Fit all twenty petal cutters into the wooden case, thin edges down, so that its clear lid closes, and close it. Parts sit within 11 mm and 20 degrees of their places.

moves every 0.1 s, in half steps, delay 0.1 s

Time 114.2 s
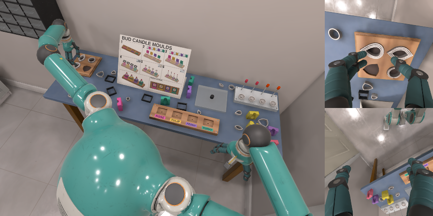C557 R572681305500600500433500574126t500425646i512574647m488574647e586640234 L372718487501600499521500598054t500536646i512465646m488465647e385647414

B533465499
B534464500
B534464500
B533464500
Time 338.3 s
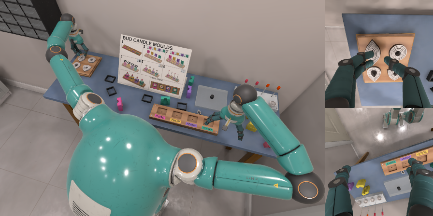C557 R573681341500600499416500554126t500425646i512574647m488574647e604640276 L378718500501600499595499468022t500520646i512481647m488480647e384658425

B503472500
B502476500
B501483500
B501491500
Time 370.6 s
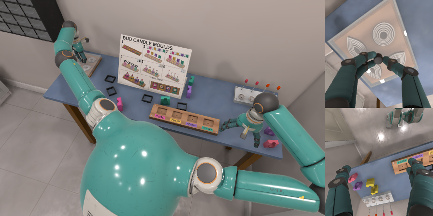C557 R586681334500600500416500554126t500425646i512574647m488574647e617640269 L379722490499600499567500426014t500517645i512486646m488485646e396657418

L500478498500500498500t500517500i500481500m500482500
L500458498t500514500i500484500
L508436497t500509500i500490500m500490500
L521422494
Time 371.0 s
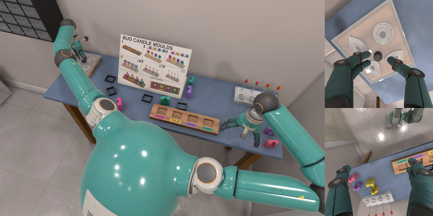C557 R586681334500600500416500554126t500425646i512574647m488574647e617640269 L379717490500600499567499426043t500531645i512471647m488471647e396656417

L541424486
L560436480t500501500
L572452474
L576464474
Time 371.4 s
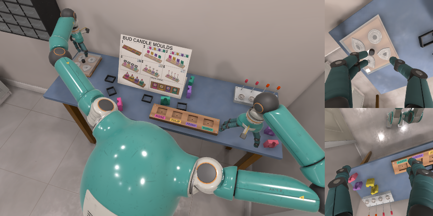C557 R586681334500600500416500554126t500425646i512574647m488574647e617640269 L387702487500600499567500426049t500533645i512467647m488467647e393649413

L568474479
L556480482500500498500
L539486488
L523492494
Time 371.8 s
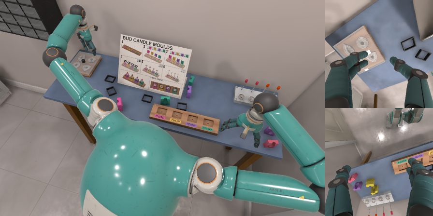C557 R586681334500600500416500554126t500425646i512574647m488574647e617640269 L402696482500600499567500426049t500534645i512467647m488467647e390646409

L512496497
hold
hold
hold
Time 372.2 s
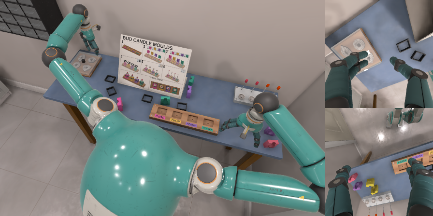C557 R586681334500600500416500554126t500425646i512574647m488574647e617640269 L405695481500600499567499426049t500534645i512467647m488467647e390646409

hold
hold
hold
hold
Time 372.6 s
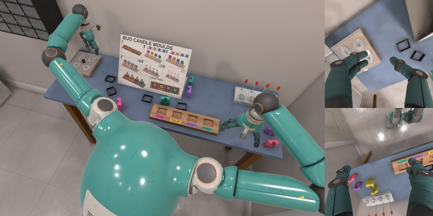C557 R586681334500600500416500554126t500425646i512574647m488574647e617640269 L405695481500600499567499426049t500534645i512467647m488467647e390646409

hold
hold
hold
hold
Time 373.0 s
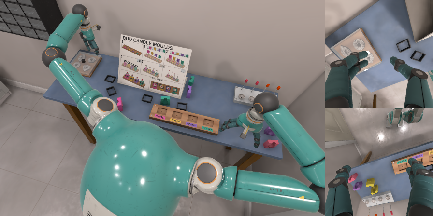C557 R586681334500600500416500554126t500425646i512574647m488574647e617640269 L405695481500600499567499426049t500534645i512467647m488467647e390646409

done
